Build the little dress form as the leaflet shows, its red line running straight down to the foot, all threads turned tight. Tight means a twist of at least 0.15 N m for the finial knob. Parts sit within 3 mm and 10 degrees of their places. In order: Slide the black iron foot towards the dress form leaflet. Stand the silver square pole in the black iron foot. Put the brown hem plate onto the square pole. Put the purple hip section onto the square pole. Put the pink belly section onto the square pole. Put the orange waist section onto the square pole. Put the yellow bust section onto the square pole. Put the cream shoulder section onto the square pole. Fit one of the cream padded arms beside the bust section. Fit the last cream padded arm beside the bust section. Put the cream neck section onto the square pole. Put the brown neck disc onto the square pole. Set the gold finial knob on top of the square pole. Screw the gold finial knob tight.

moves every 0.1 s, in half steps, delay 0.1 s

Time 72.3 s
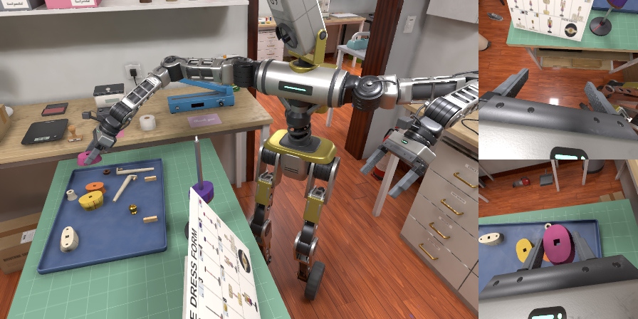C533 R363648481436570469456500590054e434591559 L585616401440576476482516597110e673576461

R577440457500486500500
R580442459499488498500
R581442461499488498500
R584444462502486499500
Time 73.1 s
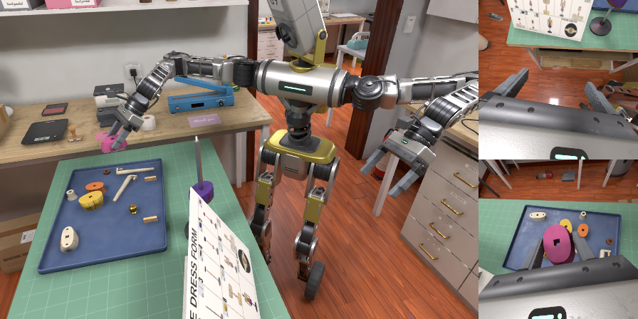C533 R399623465443570457439500579054e435587560 L585616401440576476482516597110e673576461

R591454468502488499500
R592454469500488500500
R593456471500488500500
R594458473500488500500
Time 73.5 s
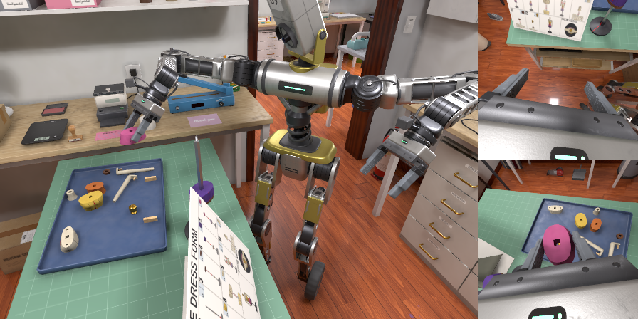C533 R419613458448571452432500574054e433584553 L585616401440576476482516597110e673576461

R595458472500488500500e494470454
R596460474500488500500e497462448
R597462476500488500500
R597464476501488497500
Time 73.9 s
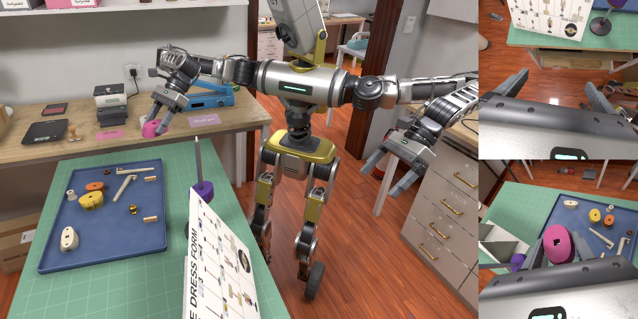C533 R440604453452570448426500567054e432577542 L585616401440576476482516597110e673576461

R598464478501490497500
R601466479500490500500
R601468479500488500500e522450430
R597468480500488500500
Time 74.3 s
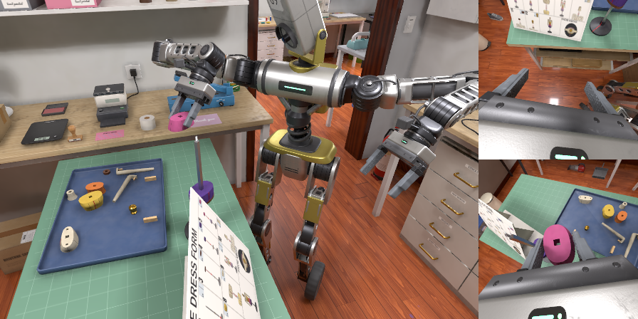C533 R459597449456571445421500562054e434570530 L585616401440576476482516597110e673576461

R588472485500490500500
R575478486500492500500
R553484490
R534488493499496498500
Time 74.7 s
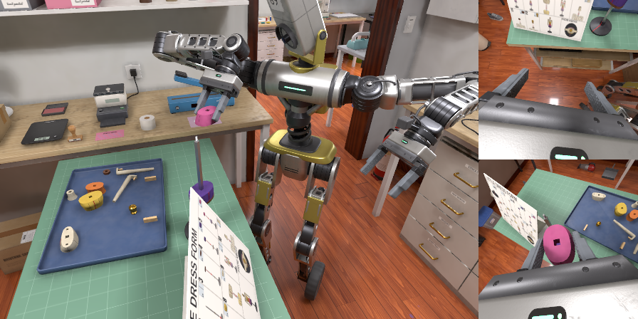C533 R480590445460571441417499556054e441559515 L585616401440576476482516597110e673577461

R516494497
hold
hold
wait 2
R485500478
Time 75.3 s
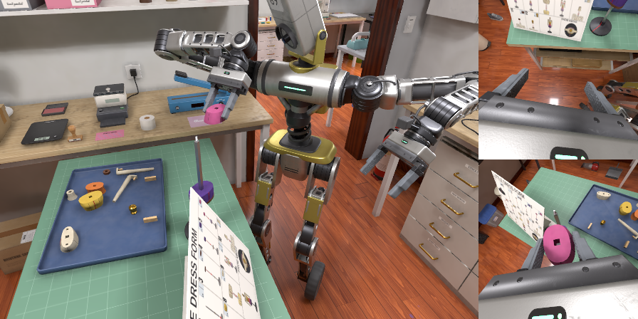C533 R483589444462571441416500554054e442559513 L585616401440576476482516597110e673577461

R469500453
R456502435e499510489
R452500428
R459502438
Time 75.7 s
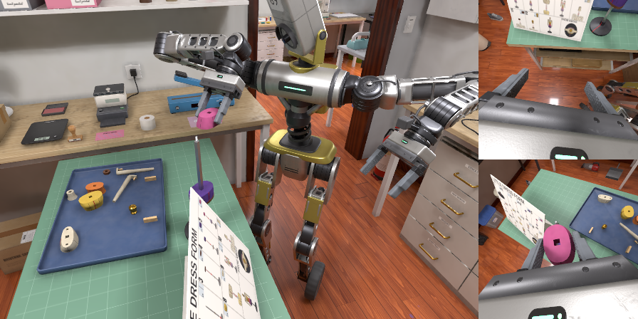C533 R475589433462571441416500555054e442561511 L585616401440576476482516597110e673576461

R469506453
R483512473
R495518489
R499522498
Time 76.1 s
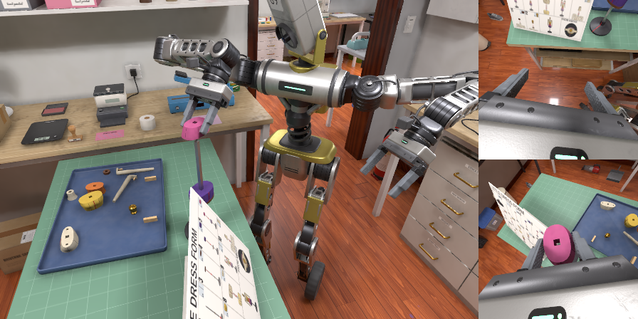C533 R470592425462571441416500554054e442564509 L585616401440576476482516597110e673576461

R500526500
R500530500
R500534500
R500552500
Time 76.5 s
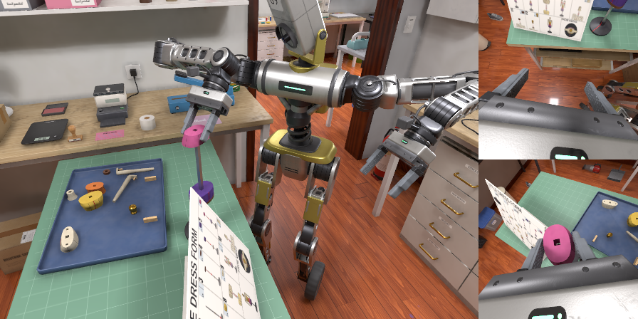C533 R470597424462571441416500554054e441566508 L585616401440576476482516597110e673576461

R500570500e494526496
R500582500e495530494
R501586502e496536491
R501590502e494540492
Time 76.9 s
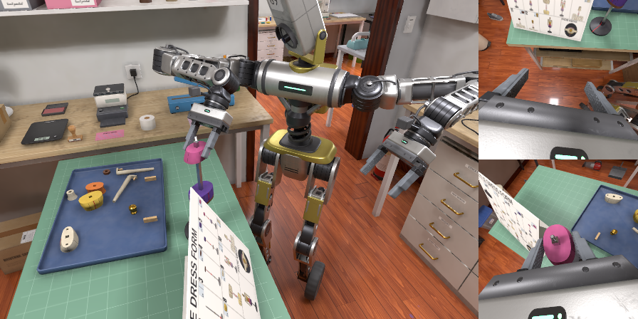C533 R470613424462571441416500555054e439574507 L585616401440576476482516597110e673576461

R500588500e498542487
R500582500e497540490
R501572502e498534492
R501552502
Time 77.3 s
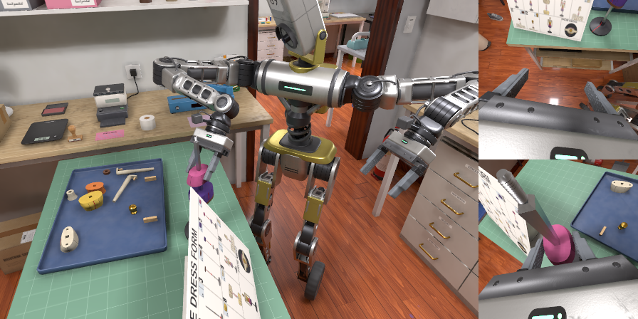C533 R470632425462571441416500555054e438582505 L585616401440576476482516597110e673576461

R500532500
R500514500
hold
hold
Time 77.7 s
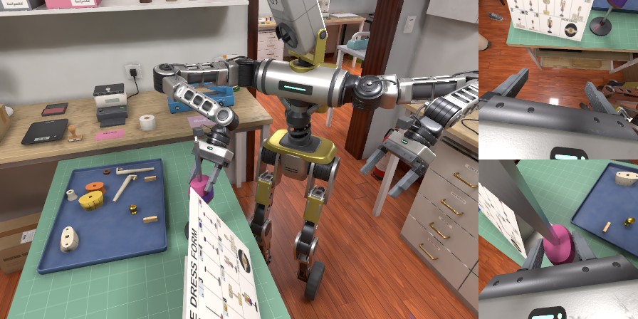C533 R470638425462571441416500554054e438584505 L585616401440576476482516597110e673576461

R500500500500500500514
hold
hold
hold
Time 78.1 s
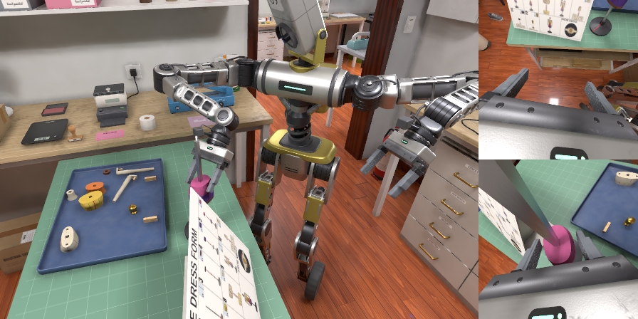C533 R470638425462571441416500554068e438584505 L585616401440576476482516597110e673576461

hold
hold
R510480515
R520458533
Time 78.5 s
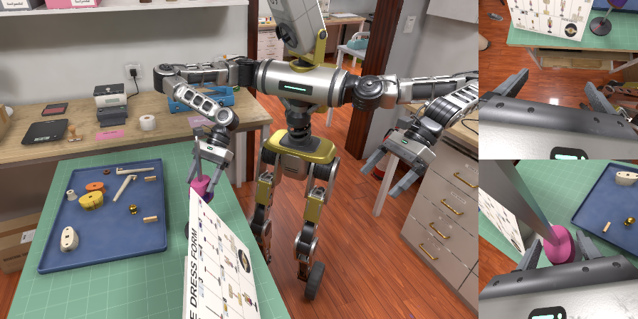C533 R471636426462571441416500554068e438584505 L585616401440576476482516597110e673576461

R529446555500502500500
R526450572501506502497e496468520
R484468578501516502500e484480545
R434490576502524499497e474500576
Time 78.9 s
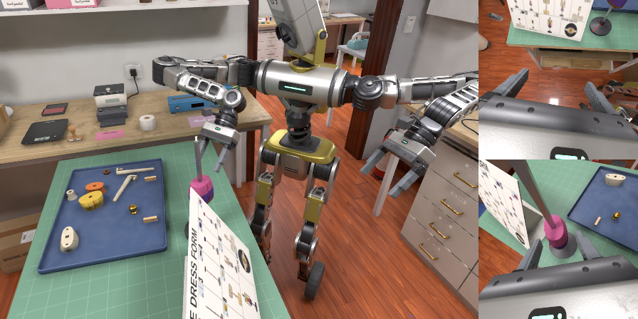C533 R473626440458570442419500559065e436578511 L585616401439576476482516597110e673577461

R407506569502528499500e470514594
R399516562500528500500e479520594
R399522553500528500500e487520588
R398526546501526502497
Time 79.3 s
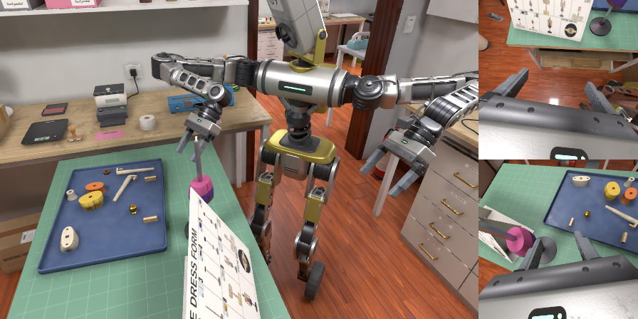C533 R452629453448571452433500574062e431582532 L585616401439576476482516597110e673576461

R396530543501524502500
R395534541500522500500
R396536537500522500500
R398538533500522500500
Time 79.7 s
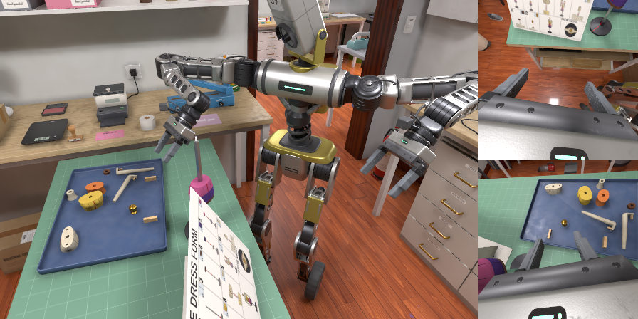C533 R429636462440571462447500585059e432587547 L585616401440576476482516597110e673576461

R398540529500520500500
R398542527501520502497
R399544526501520502500
R399546521500518500500e498502501
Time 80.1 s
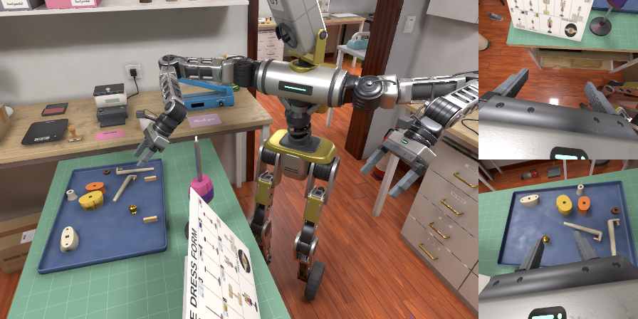C533 R407645468435571472460499592056e433590553 L585616401440576476482516597110e673576461

R400548519500516500500e497502493
R400546517498516501500e496504482
R401548516498516501500
R404548513500516500500
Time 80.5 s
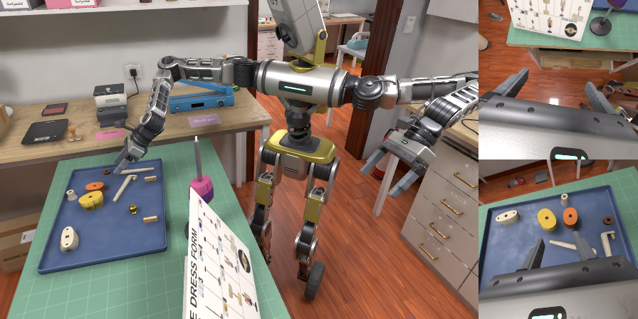C533 R385656472432571480472500596056e432591550 L585616401440576476482516597110e673576461

R412546511500514500497
R424540508500512500500
R446528503498508501500
R469516499498506501500
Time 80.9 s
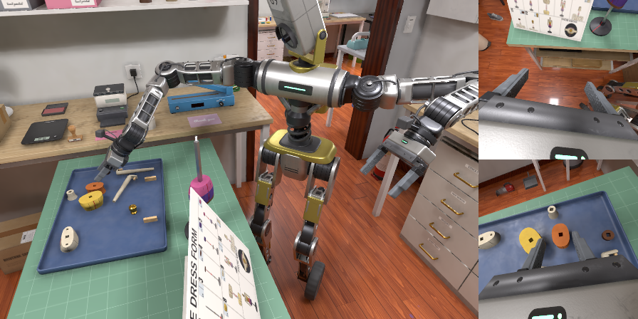C533 R368665475430571487481499598053e431594542 L585616401440576476482516597110e673576461

R487508500
hold
hold
hold
hold
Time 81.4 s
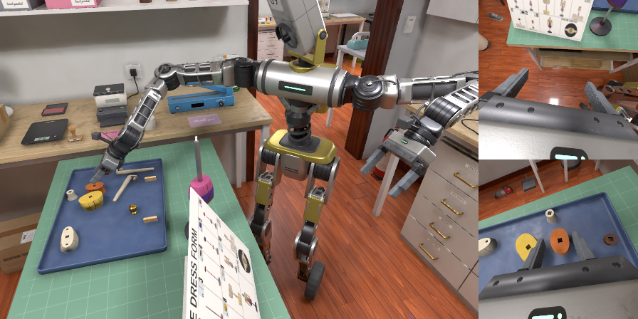C533 R366666475430571488482500598053e431595540 L585616401440576476482516597110e673576461

R502490499
R504480498
R505480497
R504486498
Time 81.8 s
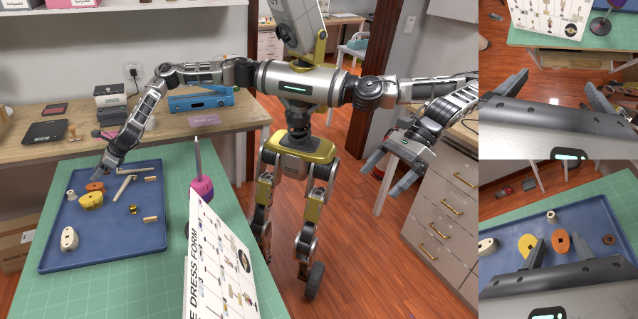C533 R367663474430571487482500598053e431594541 L585616401440576476482516597110e673576461

R502494499
hold
hold
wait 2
R493522499
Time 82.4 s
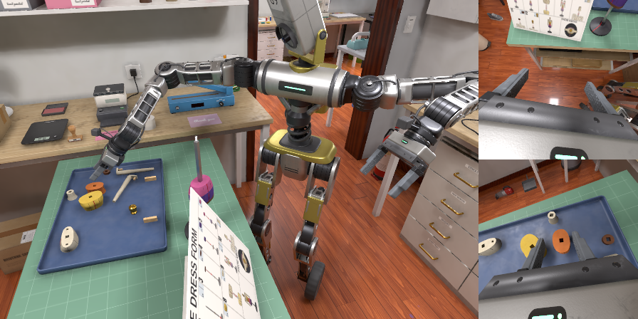C533 R367662474430571488482500598053e431594542 L585616401440576476482516597110e673576461

R487544500
R484554499e500512467
R483552497e502514466
R486542498
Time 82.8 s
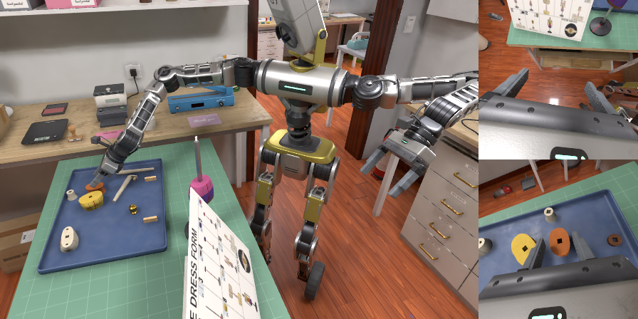C533 R364672474430570487482500598053e431597536 L585616401440576476482516597110e673576461

R491532500
R495516498
hold
hold
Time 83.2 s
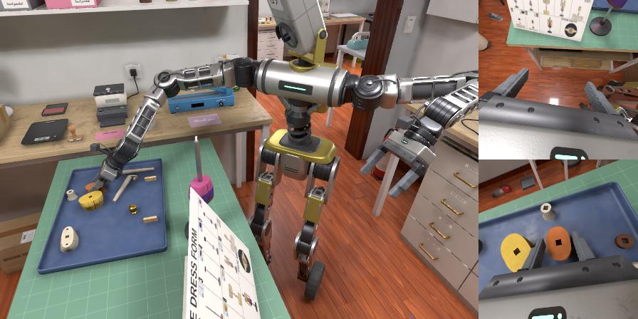C533 R363677474430571487482500598053e431599533 L585616401440576476482516597110e673576461

R501500502500500500488
hold
R500500500
hold
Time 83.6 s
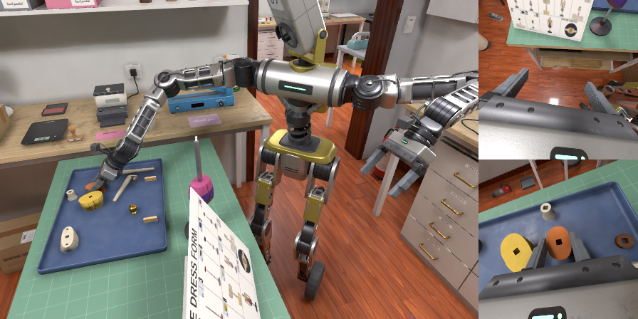C533 R363677474430571488482500598044e431599533 L585616401440576476482516597110e673576461

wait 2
R500476500
R502452499499498498500
R512428497499496498500
R525418492500496500500
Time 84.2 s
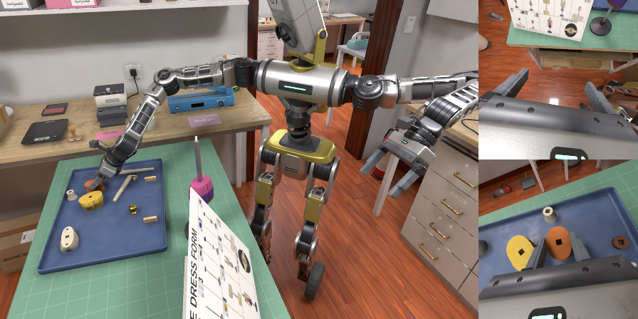C533 R363670474431571487481500598044e431595538 L585616401440576476482516597110e673576461

R550420485500492500500
R572432479500486500500
R584440477500482500500
R586442477500482500500
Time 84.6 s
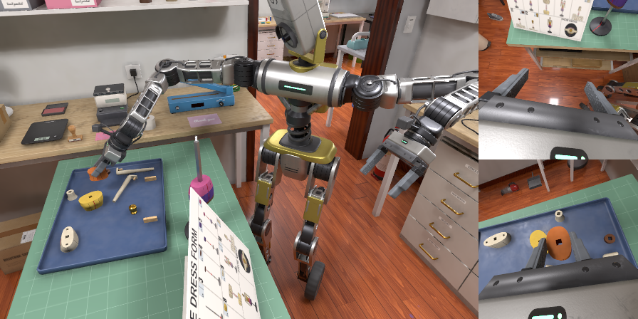C533 R376653470432571481473500596044e432591547 L585616401440576476482516597110e673576461

R587444474500482500500
R589444473500484500500e502484513 Le501500502
R590444475500484500500e503482505
R588444476502482499500
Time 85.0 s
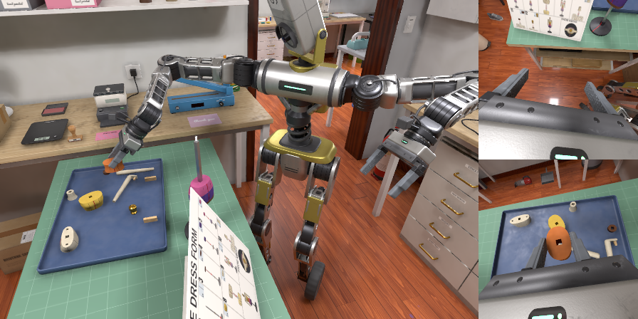C533 R392642465434571473463500593044e432589551 L585616401440576476482516597110e673576461

R588446476502482499500
R589444473500482500500
R589444473500482500500
R589444473500482500500
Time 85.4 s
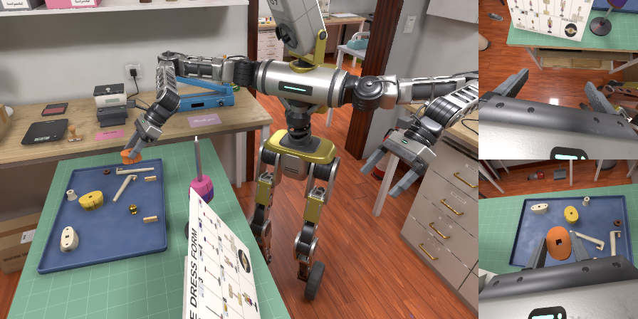C533 R414628460439571464449500586044e432585549 L585616401440576476482516597110e673576461

R590444475499482498500
R590444475499484498500e499468465
R588444476500484500500e502460457
R588444476502482499500
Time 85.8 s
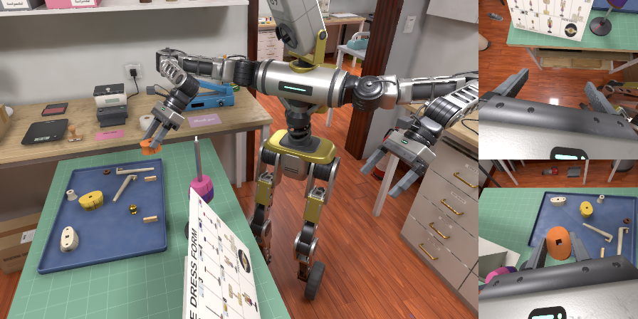C533 R434616454444571456438500579044e432578542 L585616401440576476482516597110e673576461

R588444476502482499500
R588444476500482500500
R590444475500482500500
R590444475500482500500
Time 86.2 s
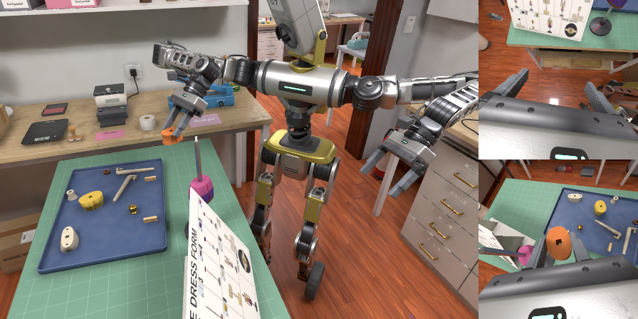C533 R453604449451571449428500570044e434570530 L585616401440576476482516597110e673576461

R588444476500482500500e525448446
R586444477500484500500
R579450480500486500500
R569458482499486498500
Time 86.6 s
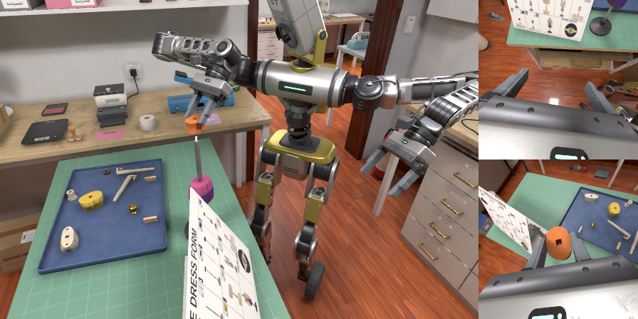C533 R472592444457571444420499560044e440559518 L585616401440576476482516597110e673576461

R547470487499490498500
R527482492500494500500
R513492496
hold
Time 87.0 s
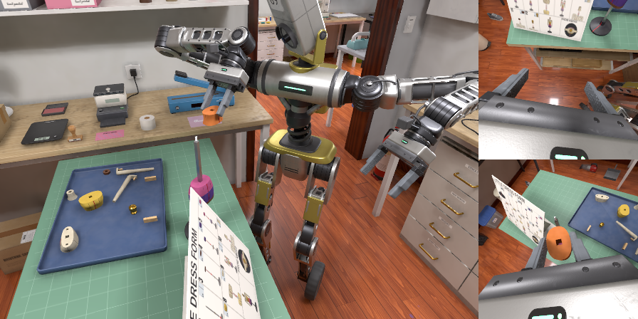C533 R481586442461571441417500555044e443556514 L585616401440576476482516597110e673576461

hold
hold
hold
R485500478
R470500455
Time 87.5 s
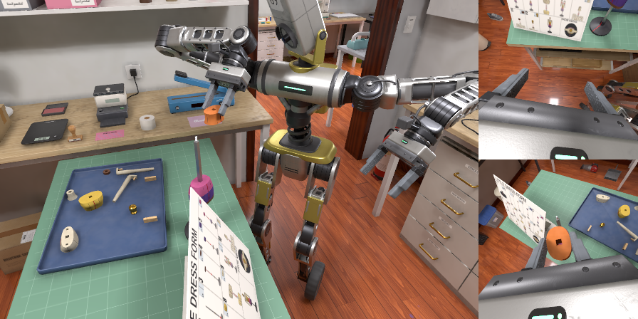C533 R482586441461571441416500555044e443556514 L585616401440576476482516597110e673576461

R459500438
R457500434e500510487
R463504447e501506488
R475508466
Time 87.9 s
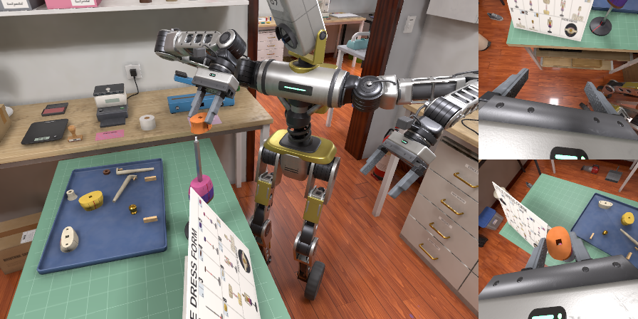C533 R473586428461571441416500555044e443558511 L585616401440576476482516597110e673576461

R487516482
R497522493
R502524499
R501524502
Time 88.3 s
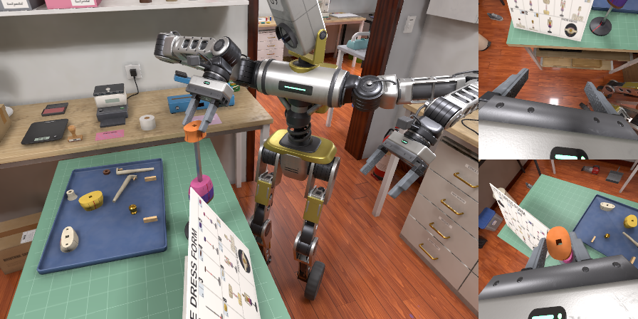C533 R471590425461571441416500555044e443560509 L585616401440576476482516597110e673576461

R500532500
R500542500
R500560500
R499576503
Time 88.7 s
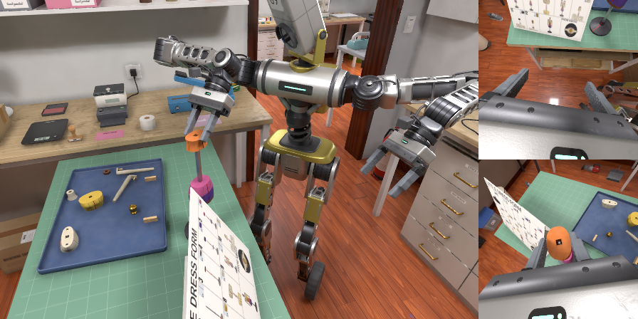C533 R471600425461571441416500555044e441565508 L585616401440576476482516597110e673576461

R499586503e491534495
R500588500e492534493
R502582499e495534489
R501572502e496532491
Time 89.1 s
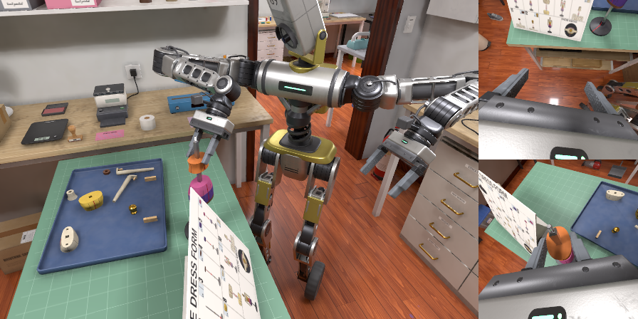C533 R470618425461571441416500555044e440573506 L585616401440576476482516597110e673576461

R501552502
R500532500
R500514500
hold
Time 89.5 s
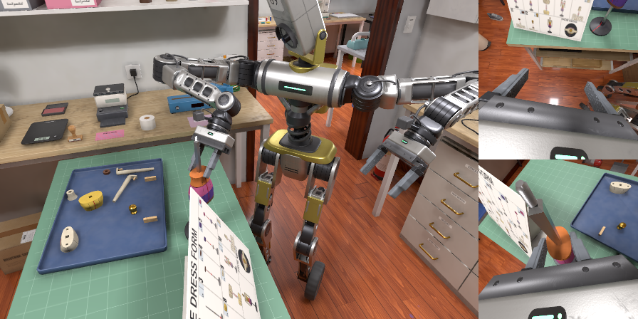C533 R471626425461571441416500555044e439576505 L585616401440576476482516597110e673576461

R500500500
hold
hold
R500500500500500500514
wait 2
